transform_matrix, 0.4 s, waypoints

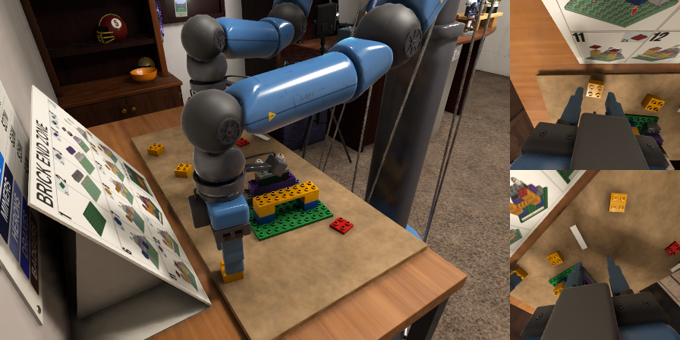R 547 35 111, -1 0 -100, -50 -86 0, 44. L 637 262 61, -1 0 -100, -21 -98 0, 43. Base. Camera 776 605 446, -41 -74 -54, -86 51 -4
right matrix: 0.865 -0.502 -0.005 0.547 -0.502 -0.865 0.002 0.035 -0.005 0.001 -1.000 0.111; gripper: 0.044
left matrix: 0.978 -0.207 -0.006 0.637 -0.207 -0.978 0.002 0.262 -0.006 0.000 -1.000 0.061; gripper: 0.043
base: 0.000 0.000 0.000

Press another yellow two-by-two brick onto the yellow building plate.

right matrix: 0.716 -0.698 -0.005 0.596 -0.698 -0.716 -0.001 -0.070 -0.003 0.004 -1.000 0.060
left matrix: 0.978 -0.207 -0.004 0.638 -0.207 -0.978 0.001 0.262 -0.004 0.000 -1.000 0.060
